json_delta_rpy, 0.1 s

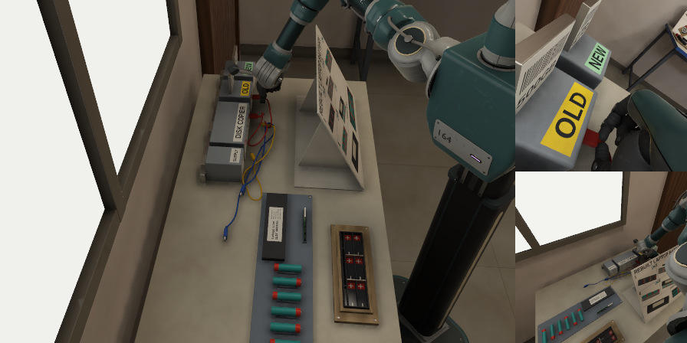R 87 -686 31, 1 -10 -100, -66 -75 7, 0, tips 15 37 106, 19 52 108, 7 45 62, -10 43 56, -22 42 51. Base. Camera 826 386 1012, -39 -58 -71, -83 55 1

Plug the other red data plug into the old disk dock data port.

{"arm": {"position": {"x": -0.7, "y": 0.6, "z": 0.1}, "rotation": {"roll": 0.1, "pitch": 0.1, "yaw": 0.0}}}
